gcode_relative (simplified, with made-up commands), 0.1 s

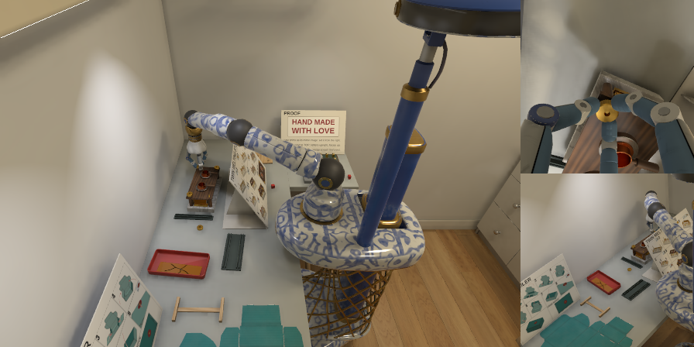R 578 -360 99, 0 1 -100, -99 17 1, 18, tips 0 -18 146, 16 4 145, -13 11 146. Base. Camera 308 827 993, -2 -78 -62, -100 1 1

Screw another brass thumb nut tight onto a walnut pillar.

G91 G1 X0.0 Y0.0 Z0.0 A0.0 B0.0 C0.0 S20.4
M100 (index) 1.6 1.2 0.2
M100 (middle) -2.4 0.8 0.3
